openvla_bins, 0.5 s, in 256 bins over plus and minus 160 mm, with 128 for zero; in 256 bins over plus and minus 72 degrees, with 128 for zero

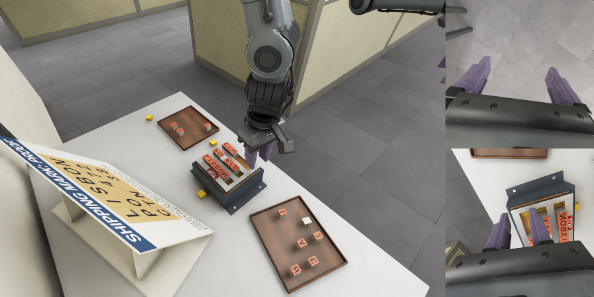R 88 27 560, 2 67 74, -84 42 -35, 34. L 671 -230 652, 2 67 74, 50 -65 57, 94. Camera 561, -2 -67 -74

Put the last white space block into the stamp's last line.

206 210 99 129 142 145 91 128 128 128 128 128 128 255
